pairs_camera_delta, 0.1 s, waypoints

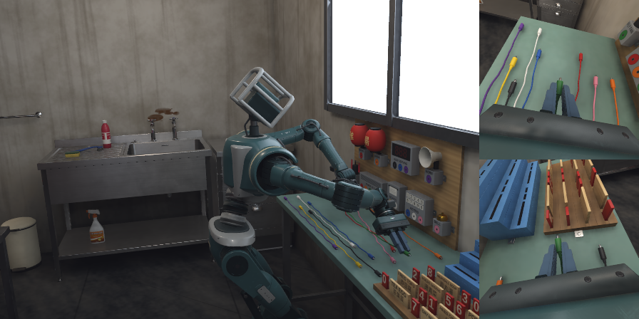R 551 301 1476, 25 78 -58, -95 10 -28, 12. L 443 172 2073, -8 47 88, 99 -7 13, 12. Base. Camera 717, -4 -98 -22

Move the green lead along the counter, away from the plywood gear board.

R: position x=-27 y=+49 z=+4 rotation rx=+0.1 ry=+2.9 rz=+0.7 grip=-12 | L: position x=-25 y=+48 z=+5 rotation rx=+0.1 ry=-1.4 rz=+0.3 grip=-11 | base forward=+0 left=-1 turn_left=+0.0
